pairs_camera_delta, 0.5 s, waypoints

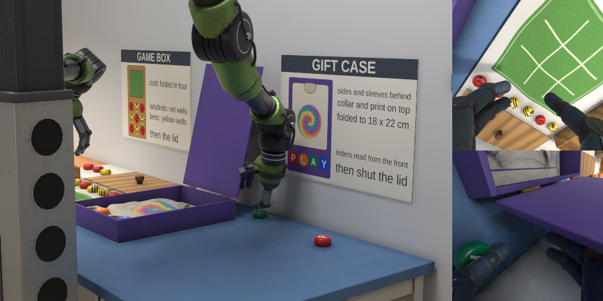R 63 113 1849, -37 55 75, -35 -83 44, 45, tips 0 -31 145, 12 31 147, -12 31 146. L -421 -6 1925, 1 96 28, -95 -7 29, 43, tips 0 30 145, 12 -30 147, -12 -29 147. Base. Camera 454, 0 -99 -16

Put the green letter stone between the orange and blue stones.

R: position x=+11 y=+3 z=-19 grip=+1 thumb thumb_x=+0 thumb_y=-1 thumb_z=+0 index index_x=+0 index_y=+0 index_z=+0 middle middle_x=+0 middle_y=+0 middle_z=+1 | L: position x=+0 y=+0 z=+0 thumb thumb_x=+0 thumb_y=+0 thumb_z=+0 index index_x=+0 index_y=+0 index_z=+0 middle middle_x=+0 middle_y=+0 middle_z=+0 | base forward=+0 left=+0 turn_left=+0.0
